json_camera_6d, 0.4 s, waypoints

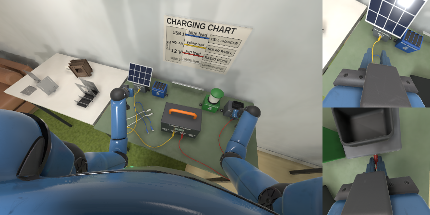R 528 73 874, 12 21 97, 94 28 -18, 11. L -216 -115 821, 0 -23 97, 100 3 0, 28. Base. Camera 830, 0 -54 -84
{"right": {"position": [0.528, 0.073, 0.874], "rotation": [0.314, -0.935, 0.164, 0.941, 0.284, -0.182], "gripper": 0.011}, "left": {"position": [-0.216, -0.115, 0.821], "rotation": [0.033, -0.972, -0.233, 0.999, 0.033, 0.003], "gripper": 0.028}, "base": [0.000, 0.000, 0.000]}

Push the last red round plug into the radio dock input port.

{"right": {"position": [0.530, 0.066, 0.879], "rotation": [0.311, -0.937, 0.155, 0.942, 0.283, -0.181], "gripper": 0.000}, "left": {"position": [-0.216, -0.115, 0.823], "rotation": [0.033, -0.972, -0.232, 0.999, 0.033, 0.003], "gripper": 0.028}, "base": [0.000, 0.000, 0.001]}
